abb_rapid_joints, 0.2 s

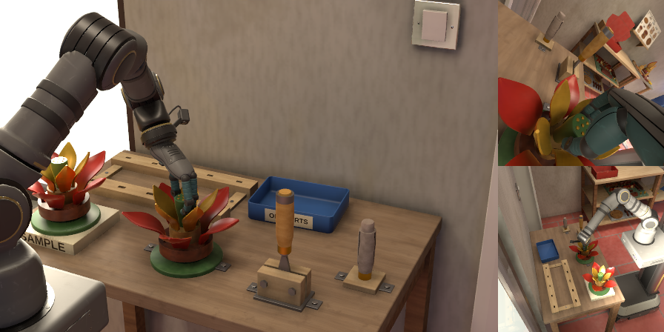R joints 25 45 39 93 127 -87 -27, 462 -59 915, 0 0 -100, -49 -87 0, 28, tips 14 18 105, 14 61 106, 3 57 104. Torso joints 574. Base. Camera -608 -730 1592, 81 40 -43, 44 -90 -1
MoveAbsJ [24.7,45.3,39.5,92.7,126.6,-86.6,-27.1], vmax, fine, tool0;
g_MoveTo 28.0;
Set_thumb [14.1,18.3,104.6];
Set_index [13.8,60.8,105.6];
Set_middle [2.8,57.0,104.5];
Set_torso [574.0];
Set_base [0.0,0.0,0.0];

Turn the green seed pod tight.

MoveAbsJ [26.2,42.0,40.8,98.9,121.2,-81.2,-33.9], vmax, fine, tool0;
g_MoveTo 30.8;
Set_thumb [15.2,18.2,104.5];
Set_index [12.8,63.8,105.6];
Set_middle [2.8,60.0,104.5];
Set_base [0.0,0.1,0.0];
